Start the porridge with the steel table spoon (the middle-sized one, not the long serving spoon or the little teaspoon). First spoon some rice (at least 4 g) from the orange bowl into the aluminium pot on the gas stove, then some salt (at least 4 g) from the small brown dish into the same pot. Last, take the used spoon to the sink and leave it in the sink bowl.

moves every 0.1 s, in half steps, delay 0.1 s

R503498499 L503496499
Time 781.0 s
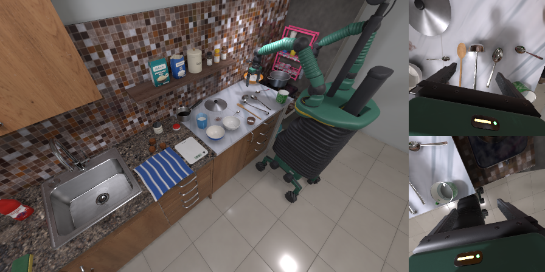C547 R723694618500600500585500553110e767581569 L601698597500600500585500553110e652600545

B503501506
B509504521
B515508536
B518510544
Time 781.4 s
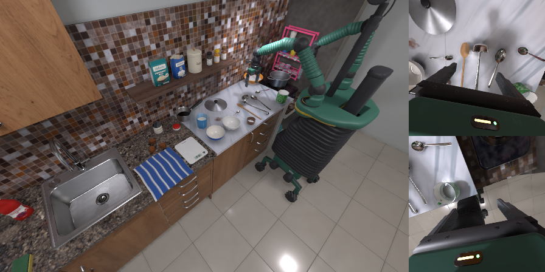C547 R715694619500600500581501558110e760581573 L595697591500600500581500558110e648600542

B516510540
B511506526
hold
hold
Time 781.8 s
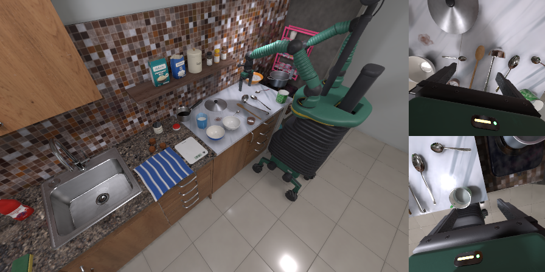C547 R699694619501600500576499565110e751581577 L582699581501600500576499565110e642600537

hold
hold
hold
hold
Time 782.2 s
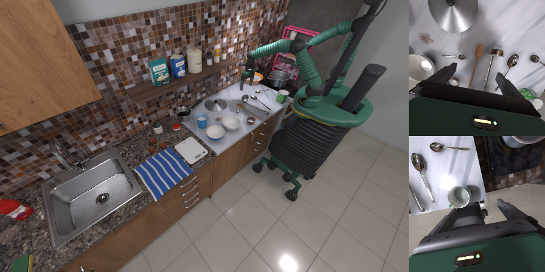C547 R702694619500600500576500565110e752581577 L585698581500600500576500565110e642599537

hold
hold
L504496497
hold
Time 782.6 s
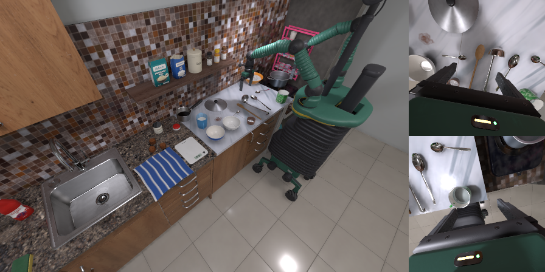C547 R701694619500600500576500565110e751581577 L584698581500600500576500565110e642600537

R502498501500500500460 L503498499500500500494
R495500502497494501460 L503502490502504496500
R484504501494488504460 L502510479503508493500
R470510503490478506460 L502522459508516488500
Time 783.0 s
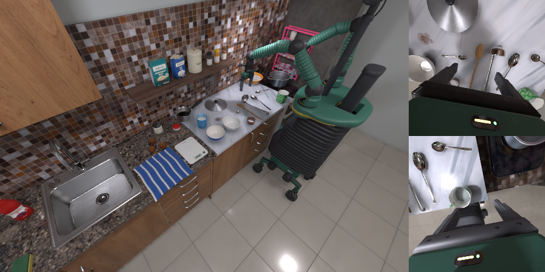C547 R700694619500600498574501567087e751582578 L584699580502600501577498563104e641600537

R454516507486470511462 L503532444512522484500
R444520510484464514500 L506538434515524483500
R442524514485462517500 L508538433519526483500
R443528517488464521500 L512534435522526486500
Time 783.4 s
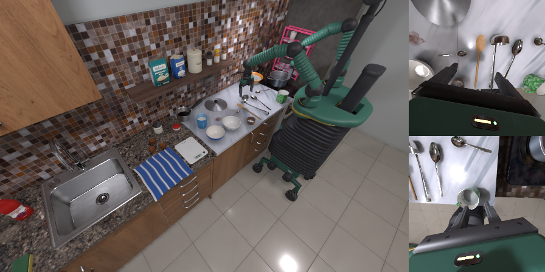C547 R690698621493599487556514582042e742584585 L585707567514599509586483549104e636601529

R441530520489464523500 L515532436526524488500
R444532524492464525500 L516530439527522491500
R445534527493466528500 L517530442529520494500
R445538531497466530500 L518528444531518500500
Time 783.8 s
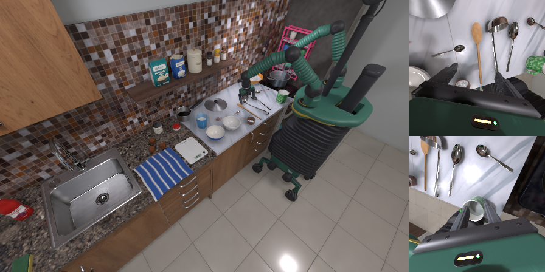C547 R677705626483596476529528592042e733590598 L587715554525594524591469528104e630603516

R446544534500466531500 L517526446532518502500
R449548535502468532500 L518526449532516507500
R452550539503470535500 L517526451532514511500
R455552543508472535500 L518524453531512515500
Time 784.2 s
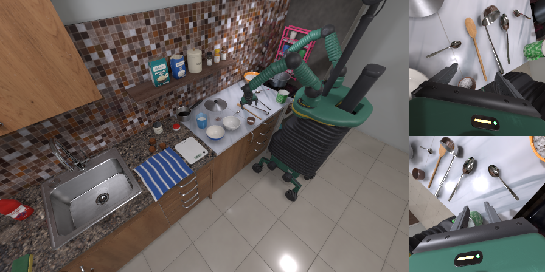C547 R664716633469590469498532595042e728600613 L590721543526587543594467509104e626606501

R457556543509474536500 L517524455530510517500
R460562545514476536500 L517524457530508521500
R465564550516476535500 L516522459529506523500
R469564550519478534500 L515520460525504526500
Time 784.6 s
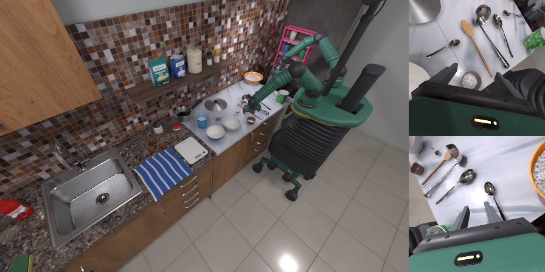C547 R655729642454583467472521593042e729614629 L593727533518578560598480495104e627611483

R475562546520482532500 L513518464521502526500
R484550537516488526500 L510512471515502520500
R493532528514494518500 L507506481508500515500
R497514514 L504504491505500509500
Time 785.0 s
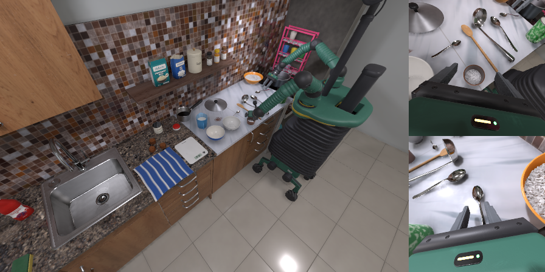C547 R650742651442576470457503590042e733632640 L595731526507572570600498492104e632617466

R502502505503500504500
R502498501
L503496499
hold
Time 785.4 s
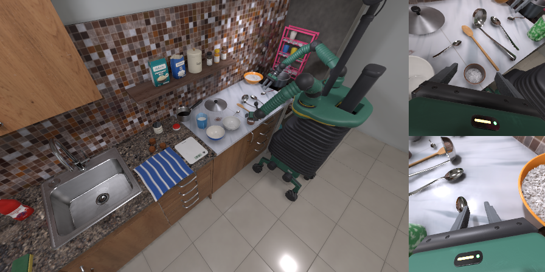C547 R649743652441575471457500590042e735635642 L595732526505571571600500492104e633618463

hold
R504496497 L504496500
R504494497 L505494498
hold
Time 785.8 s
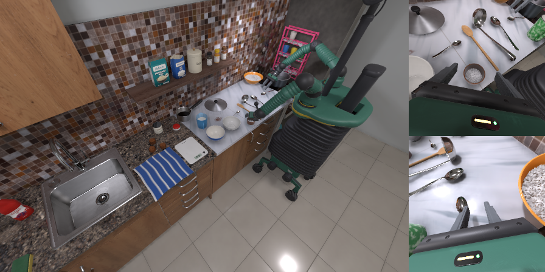C547 R649743652441575472457500590042e735635642 L596732525506571571600500492104e633618463

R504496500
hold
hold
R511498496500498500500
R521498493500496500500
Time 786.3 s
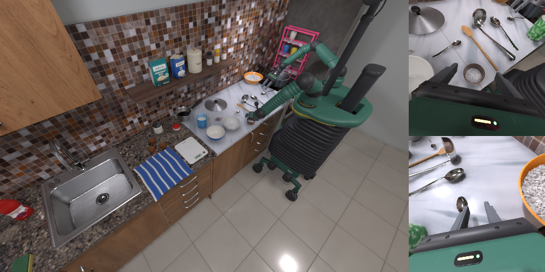C547 R650743652441575472457500590042e735634642 L596732525506571571600500492104e634618463

R532498489500494500500
R541500484500492500500
R544500483500492500500
R544500483500492500500e516488499
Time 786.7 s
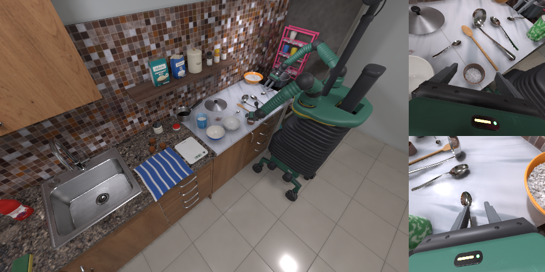C547 R655743650442575469453500588042e739633643 L596732525506571571600500492104e633618463

R536500486500494500500e510490498
R525500490500496500500e509496500
R513498495e504498500
hold
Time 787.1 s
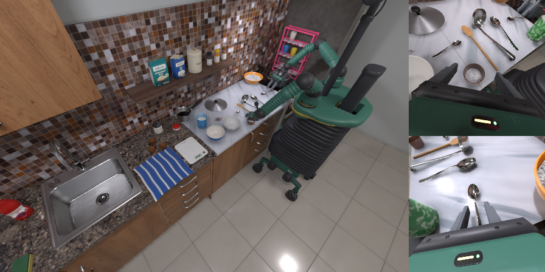C547 R662743647443575467449499586042e743631643 L596732525506571571600500492104e634618463

hold
hold
R501504498498498499500
R502514496498496499500
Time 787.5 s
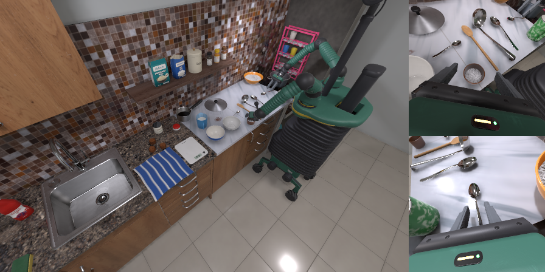C547 R663744647443575467449500586042e743631643 L596732525506571571600500492104e634618464

R502518496500496500500
R502516496500496500500
R503508499
hold
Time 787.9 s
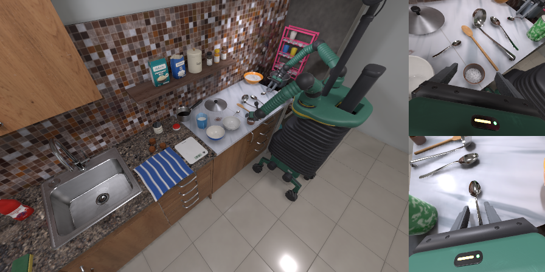C547 R663747646445575464446501584042e741634644 L596732525506571570600500492104e634618463

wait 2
R503498499
R502502501502502501500
R502504501
R503504499
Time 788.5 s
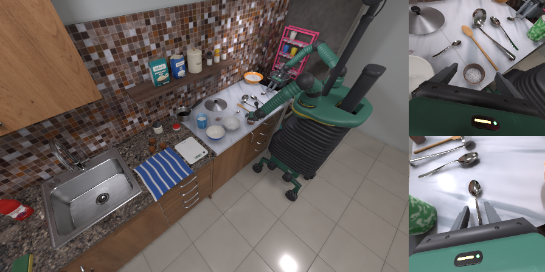C547 R663748646445576465447500585042e741635644 L596732525506571571600500492104e634618463

R503504499
R502504501
R502504501
R503504499
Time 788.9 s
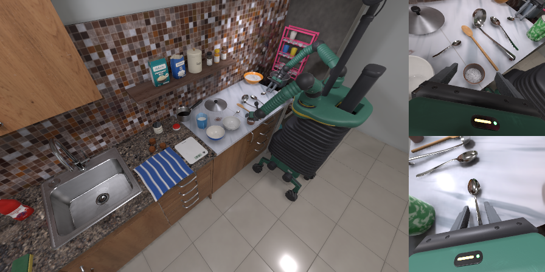C547 R663750646444576465447500585042e741636644 L596732525506571571600500492104e634618463

R503504499
R503504499
R503498499
hold
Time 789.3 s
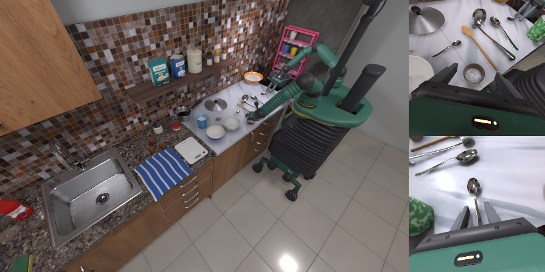C547 R663751646444575465447500585042e741637645 L596731525505571571600500492104e634618464

hold
hold
hold
hold
R502496501500502500460
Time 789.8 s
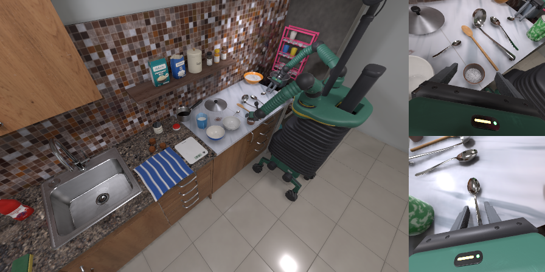C547 R663751646444576465447500585042e741637644 L596732525506571571600500492104e634618464

R502496501500504500460
R502496501500504500461
hold
hold
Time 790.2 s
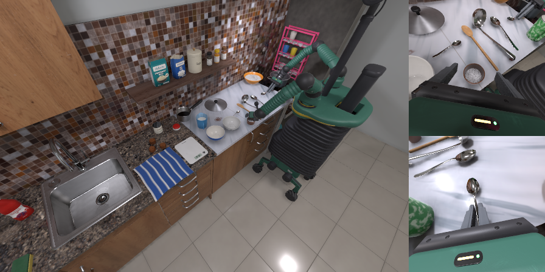C547 R663750646444576467449500586008e741636644 L596732525506571571600500492104e634618463

hold
hold
R503494499
R503482499
R502464501
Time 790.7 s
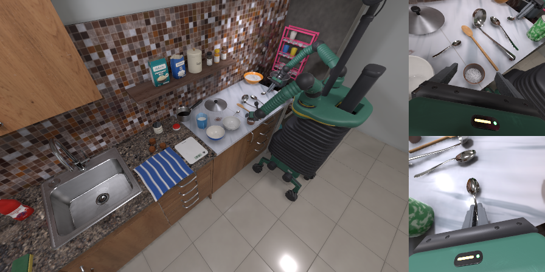C547 R663750646444576467449500586007e742636644 L596732525506571570600500492104e634618463

R503440504499502497500
R503420508500508491500
R504414515500516482500
R504416524499524475500
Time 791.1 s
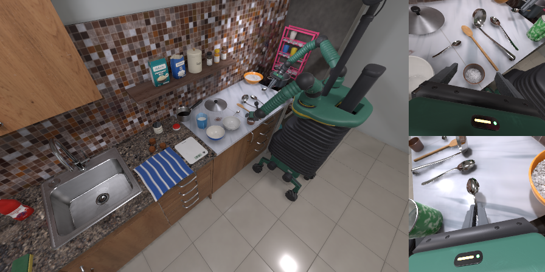C547 R663736648446579470453502588007e741626640 L596732525506571570600500492104e634618463

R500424527501528471500
R498432528504532473500
R496444527507534477500
R496454527508536479500
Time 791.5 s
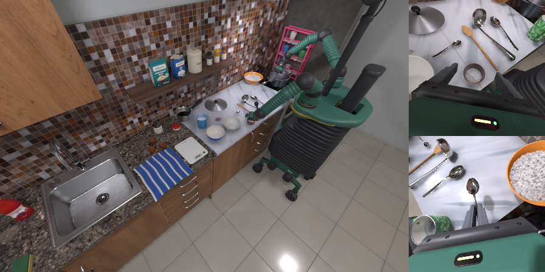C547 R662721654457588482475508597007e734610627 L596732525506571571600500492104e634618463

R494464526508538484500 L504502502
R492474525511538487500 L503510504
R490486524513540491500 L502520505
R489494523513540495500 L499528506
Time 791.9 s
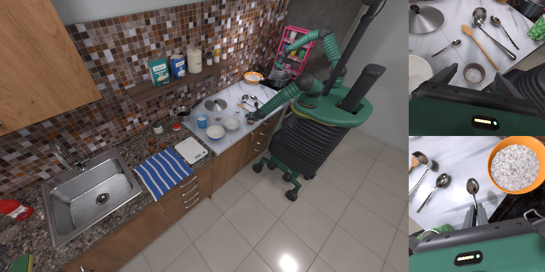C547 R660715659465594499504503600007e727603616 L596734526506571571600500492104e633619463

R488500525513540502500 L500530509
R487504527513540504500 L502530510
R487508527514538509500 L502526510
R484510528514538513500 L502522510
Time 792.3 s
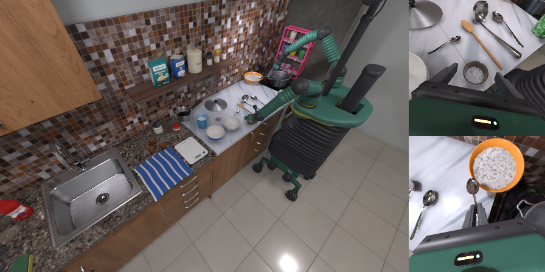C547 R657716665466592518534494594007e721602609 L595741528506570571600500492104e629625462

R483514530511536519500 L503520508
R482516532509534522500 L503518508
R482518533508532524500 L505516509
R482516533506528525500 L505512509
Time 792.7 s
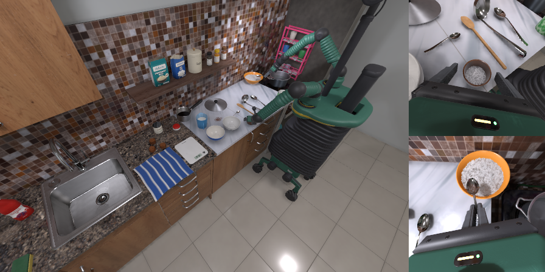C547 R652719671461585535558494581007e717604608 L595746530506571571600500492104e627630462

R487512527504520520500 L504506506
R494506517502512514500 L503502504
R498502508503506508500
hold
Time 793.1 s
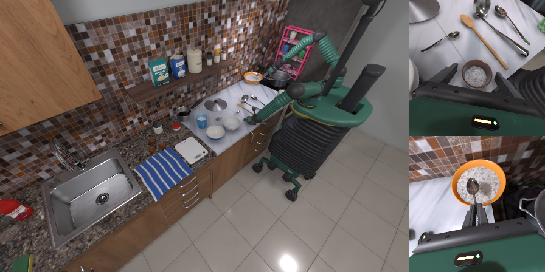C547 R649722677456579543569500572007e718608615 L596748531506571571600500492104e626632462

hold
R503496499
R504496500498500499500 L503498499500500500460
R511494496494500495500 L503498499500498500460
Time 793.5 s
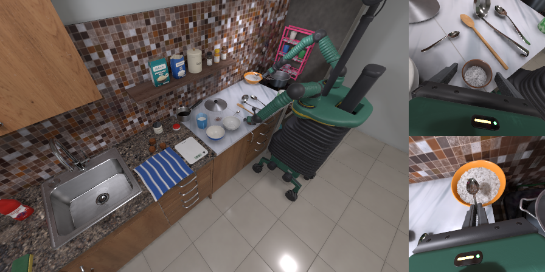C547 R649722677456579543570500572007e719608616 L595748531506571571600500492104e626632462

R514488494489500490500 L503496499500498500460
R520480490482502482500 L503496499500500500460
R523474489476502477500 L503496499500500500490
R521474493473502473500e444520451 L502496501500500500490
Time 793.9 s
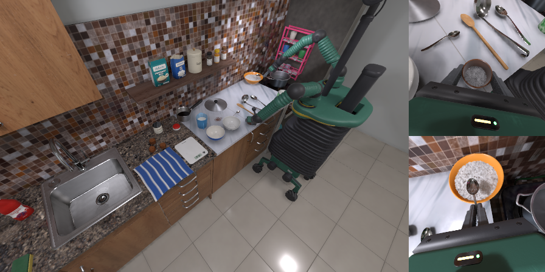C547 R652720675464587534570501572007e714607609 L596748531505571570600500493072e626632462

R521482494472502471500e451536478 L502496501500500500490
R514490498474502472500
R512498503476502473500
R505506507476502475500 L504486500
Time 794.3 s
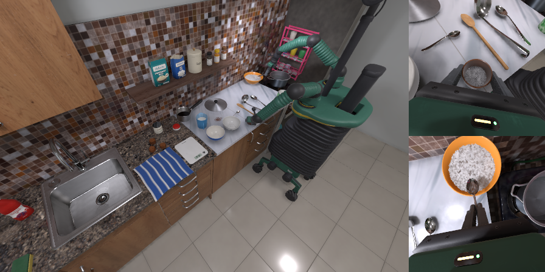C547 R655717674483597516571501570007e704613604 L595748531505571570600500493072e626632462

R499512511479500479500 L504474500
R495522511482500482500 L503456499
R493532510484500488500 L502440501
R492532512 L504438502
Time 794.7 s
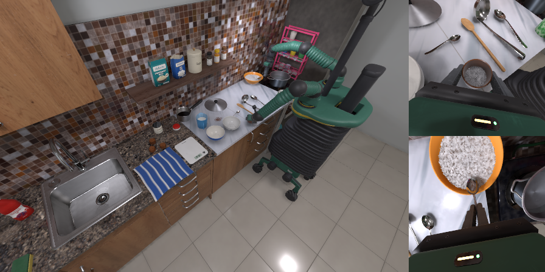C547 R654721676500600501571500570007e699629613 L595742531505571570600500493072e628628462

R491526514501500503500 L504444500
R489520513506500505500 L504452500
R487516514508500506500 L505460504
R483516516507500508500 L508466515502502501500
